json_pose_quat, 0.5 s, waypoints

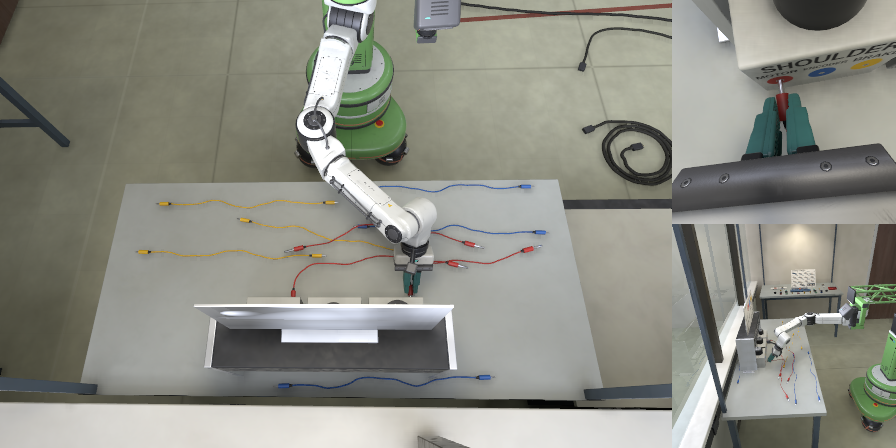R 1041 141 57, 56 -1 -83, -3 -100 0, 12. Base. Camera 1330 -15 1181, -39 -3 -92, 1 100 -4
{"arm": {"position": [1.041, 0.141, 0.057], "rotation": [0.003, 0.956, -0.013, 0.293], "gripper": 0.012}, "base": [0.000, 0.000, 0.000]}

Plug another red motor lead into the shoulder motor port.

{"arm": {"position": [1.056, 0.140, 0.057], "rotation": [0.002, 0.954, -0.013, 0.298], "gripper": 0.000}}
